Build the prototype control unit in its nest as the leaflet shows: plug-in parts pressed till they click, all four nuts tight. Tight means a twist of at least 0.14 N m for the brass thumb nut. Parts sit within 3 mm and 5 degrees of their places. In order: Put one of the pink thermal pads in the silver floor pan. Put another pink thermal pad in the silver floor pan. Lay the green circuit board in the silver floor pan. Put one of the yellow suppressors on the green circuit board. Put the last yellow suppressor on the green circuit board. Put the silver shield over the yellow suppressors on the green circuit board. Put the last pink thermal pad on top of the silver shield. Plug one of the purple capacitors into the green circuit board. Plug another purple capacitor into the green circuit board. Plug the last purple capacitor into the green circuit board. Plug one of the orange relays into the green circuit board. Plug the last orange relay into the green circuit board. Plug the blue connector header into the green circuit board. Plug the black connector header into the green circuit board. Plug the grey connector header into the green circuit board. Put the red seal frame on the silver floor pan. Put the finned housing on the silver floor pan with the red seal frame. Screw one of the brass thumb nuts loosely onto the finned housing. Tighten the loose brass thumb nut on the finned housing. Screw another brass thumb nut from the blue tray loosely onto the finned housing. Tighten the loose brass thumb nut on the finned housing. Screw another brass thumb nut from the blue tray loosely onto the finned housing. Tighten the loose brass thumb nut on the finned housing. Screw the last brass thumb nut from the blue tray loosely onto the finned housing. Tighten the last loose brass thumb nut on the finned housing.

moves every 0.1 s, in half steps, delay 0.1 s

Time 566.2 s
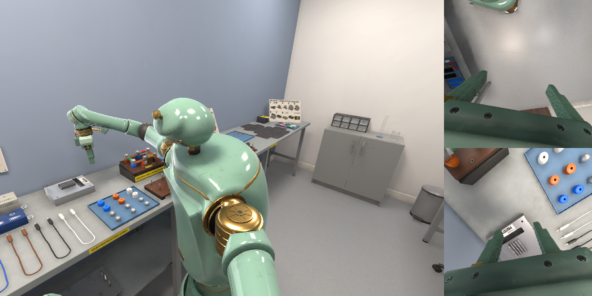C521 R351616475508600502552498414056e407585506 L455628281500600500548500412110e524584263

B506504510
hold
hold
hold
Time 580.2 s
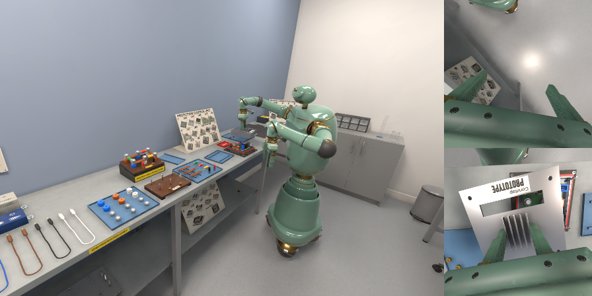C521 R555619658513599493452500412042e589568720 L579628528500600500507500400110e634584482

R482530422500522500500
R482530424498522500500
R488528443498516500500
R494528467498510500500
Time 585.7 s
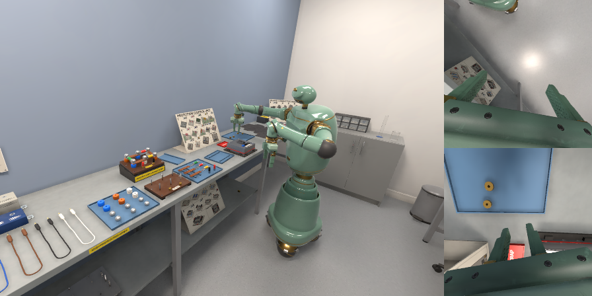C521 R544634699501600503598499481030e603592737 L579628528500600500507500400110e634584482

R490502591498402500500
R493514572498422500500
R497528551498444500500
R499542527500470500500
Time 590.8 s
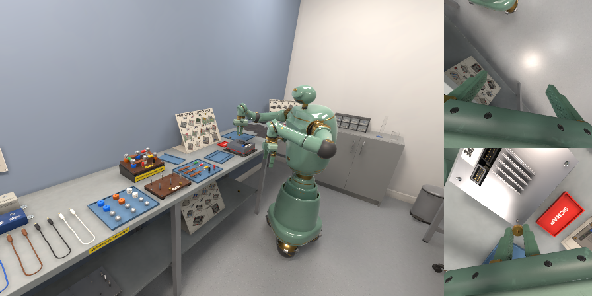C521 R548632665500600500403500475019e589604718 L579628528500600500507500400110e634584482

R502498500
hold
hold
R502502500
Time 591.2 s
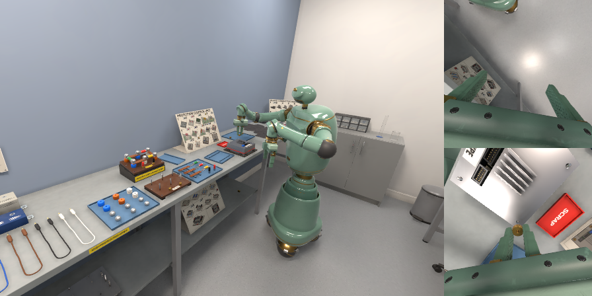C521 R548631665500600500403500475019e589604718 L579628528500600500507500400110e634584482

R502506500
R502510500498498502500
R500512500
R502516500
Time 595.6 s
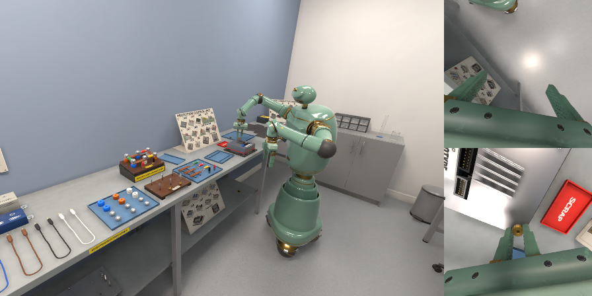C521 R548639665499600500400500506019e591557717 L579628528500600500507500400110e634584482

hold
hold
R500498500500498500514
R500498500500500500509
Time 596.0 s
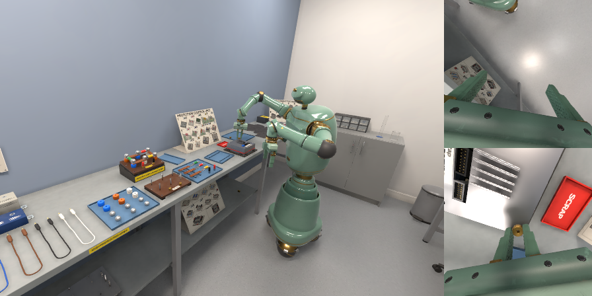C521 R548639665500600500400500506033e591556717 L579628528500600500507500400110e634584482

R502498502500498502500
R502498502500472502500
R500496500500440500500
R500496500502412500500
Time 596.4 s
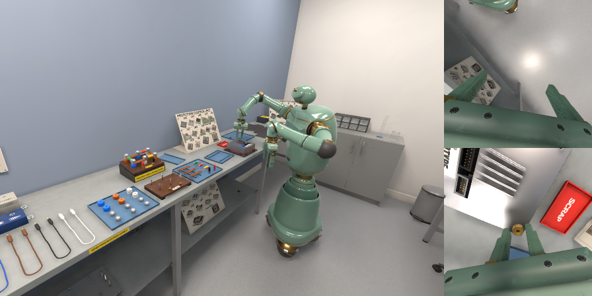C521 R548638665499600500401499485028e591558718 L579628528500600500507500400110e634584482

R500498500502394500500
R500500500502388500500
R500500500502386500500
R502498500502386500500
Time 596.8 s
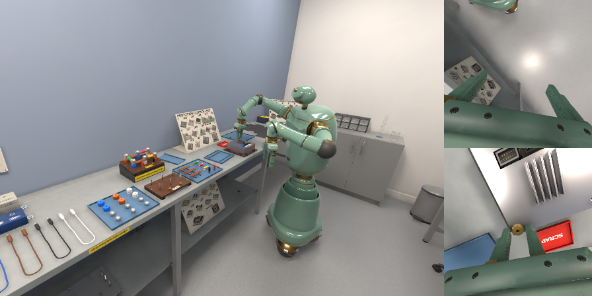C521 R548638665499600500443500418028e591564721 L579628528500600500507500400110e634584482

R502498500502386500500
R502500500502384500500e499522506
R500500500502384500500
R500500500502386500500
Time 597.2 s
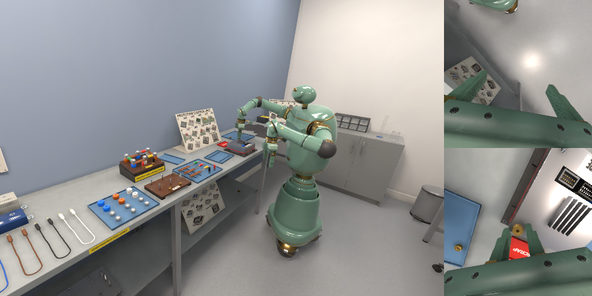C521 R548638665499600500526500403028e590570722 L579628528500600500507500400110e634583482

R502502500502386500500
R502500498500386500500
R502498498500386500500
R502498500502386502500
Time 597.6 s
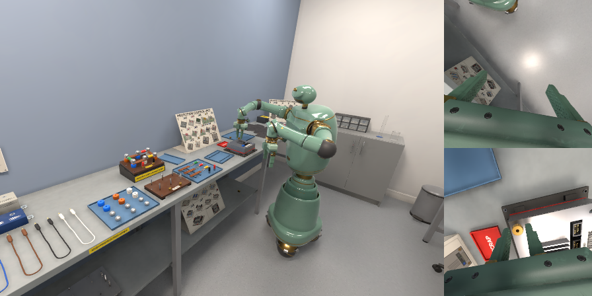C521 R548638665499600500590500455028e590576723 L579628528500600500507500400110e634584482

R502500502502386502500
R500500502502386500500
R500500500502384500500
R502500500502386502500
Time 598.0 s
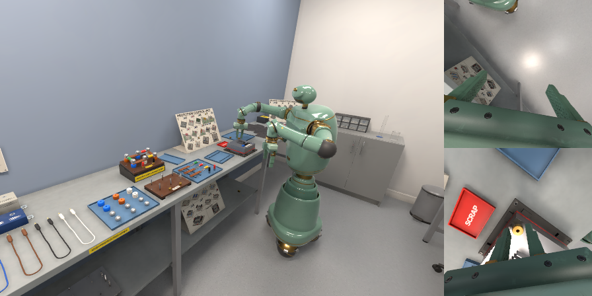C521 R548638665500600500592500539028e590581724 L579628528500600500507500400110e634584482

R502498500502386502500
R500498502502384500500
R500500500502384500500
R502500500500386500500
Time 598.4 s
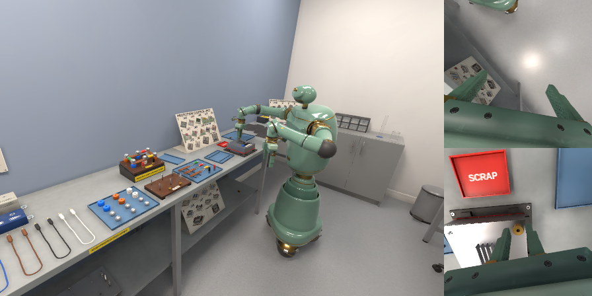C521 R548638665500600500531500595028e590587724 L579628528500600500507500400110e634584482

R502500500500384502500
R500500502502384502500
R500500500502386502500
R500500500502386500500
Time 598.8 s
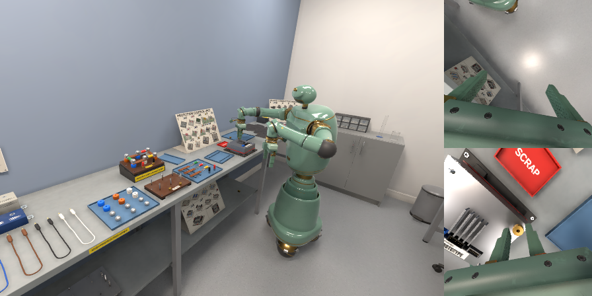C521 R548638665499600500448499586028e590593723 L579628528500600500507500400110e634584482

R502500500502386500500
R502500500502386500500
R502500500500386500500
R500500500500400500500
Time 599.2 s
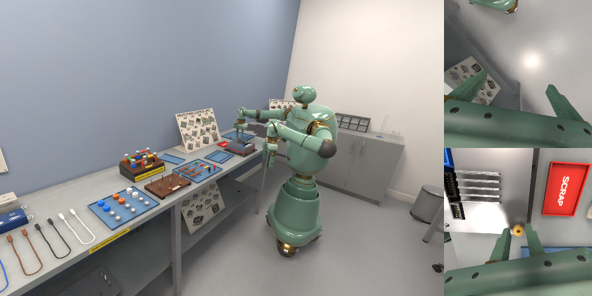C521 R548638665499600500402500517028e590599722 L579628528500600500507500400110e634584482

R500502500502416502500
R502502500502442502500e499536486
R502500500500474500500
hold
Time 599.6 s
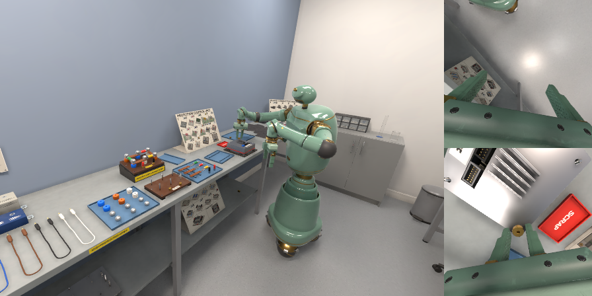C521 R548639665499600500403499474028e590605720 L579628528500600500507500400110e634584482

hold
R502498500500502500472
hold
hold
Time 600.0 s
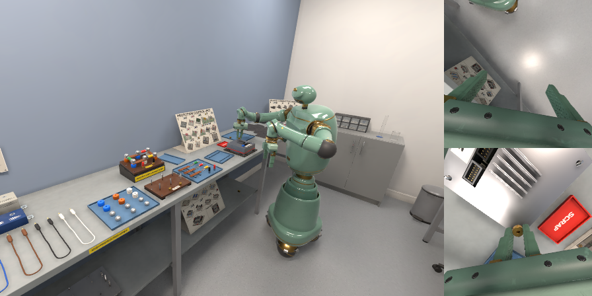C521 R548639665499600500403499475018e590605720 L579628528500600500507500400110e634584482

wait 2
R500498500500520500500
R500498500500554500500
R500498500500584500500
R500498500498604500500
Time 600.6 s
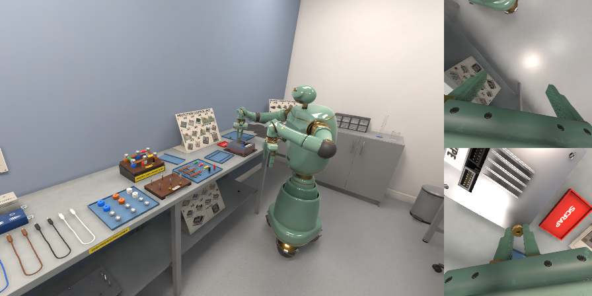C521 R548639665499600500400499501018e590601721 L579628528500600500507500400110e634584482

R500498500498612500500
R502500500498614500500e499476506
R502500500498614498500
R502500500498614498500
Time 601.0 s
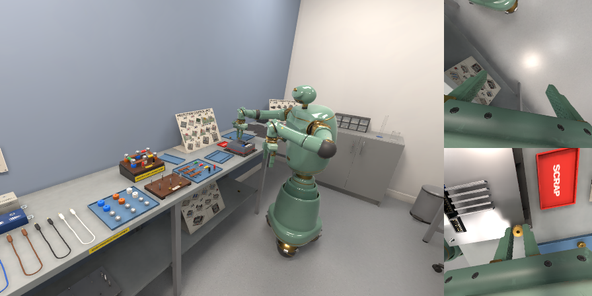C521 R548639665499600500433499575018e590596723 L579628528500600500507500400110e634584482

R502500500498614498500
R502500500498614500500
R502500500498616500500
R502500498498616498500
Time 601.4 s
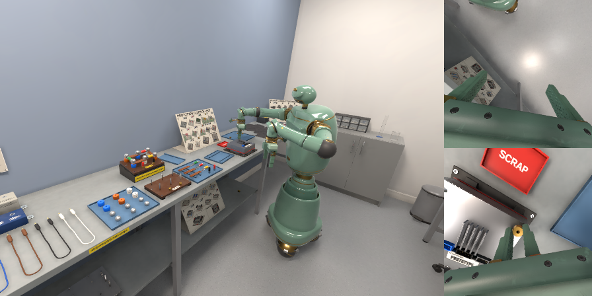C521 R548639665498600500512500599018e590590724 L579628528500600500507500400110e634584482

R502500498498616498500
R502500498498616498500
R502500498496616501500
R502500498496614501500
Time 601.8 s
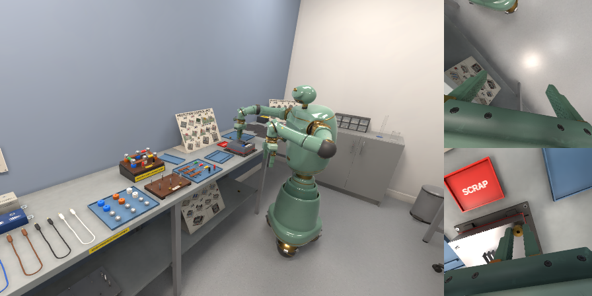C521 R548639665499600501583500556018e590584724 L579628528500600500507500400110e634584482

R502500498498614500500
R502500498498614500500
R500500498498616500500
R500500498496616501500
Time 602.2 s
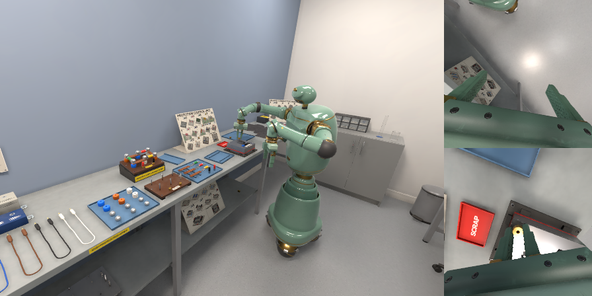C521 R548639665499600501596501474018e590579724 L579628528500600500507500400110e634584482

R500500498496614501500
R500500498498614500500
R500500498498614498500
R500500498498616500500
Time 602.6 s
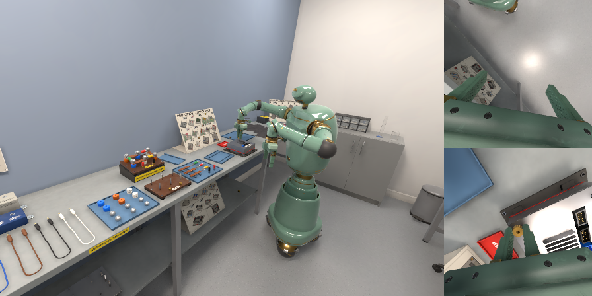C521 R548639665499600501543501410018e590574723 L579628528500600500507500400110e634584482

R500500498498614500500
R500500498496616501500
R500500500496616501500
R500500500498614500500
